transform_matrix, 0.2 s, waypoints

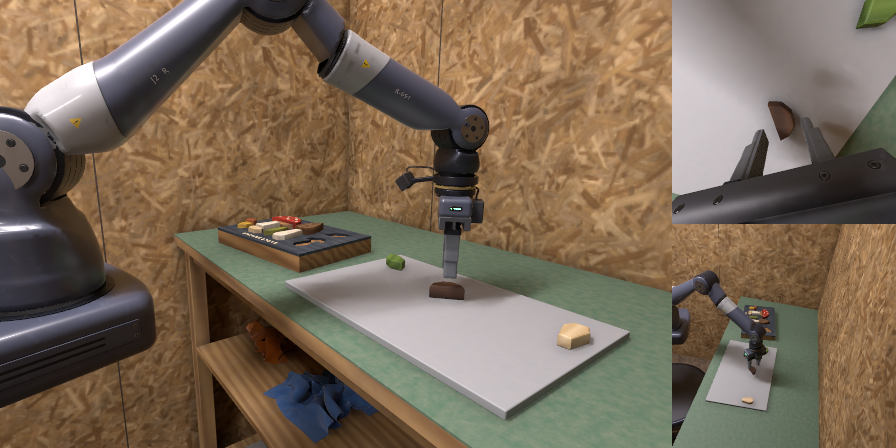R 550 -327 67, 0 1 -100, 89 46 0, 43. Camera -89 -609 286, 75 62 -22, 64 -77 0
matrix: -0.459 0.889 -0.003 0.550 0.888 0.459 0.005 -0.327 0.006 0.000 -1.000 0.067; gripper: 0.043

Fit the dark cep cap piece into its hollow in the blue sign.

matrix: -0.461 0.888 -0.003 0.550 0.888 0.461 0.004 -0.326 0.005 -0.001 -1.000 0.067
